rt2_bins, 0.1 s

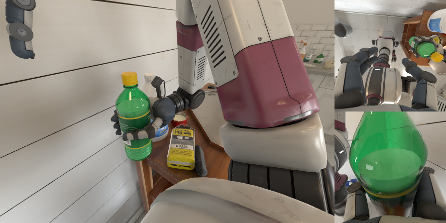R 372 -207 250, 23 97 -9, 97 -23 0, 32, tips 0 -26 143, 23 23 145, 0 24 145, -23 25 145. L 384 -67 444, 0 0 -100, 0 -100 0, 55, tips 0 37 145, 23 -36 146, 0 -36 146, -23 -103 129. Camera 133 -71 465, 52 -66 -54, -79 -61 0

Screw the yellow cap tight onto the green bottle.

0 130 147 127 127 127 137 219 128 128 128 128 128 128 128 128 128 128 128 128 128 125 127 128 128 124 143 128 128 128 128 128 128 128 128 128 128 128 128
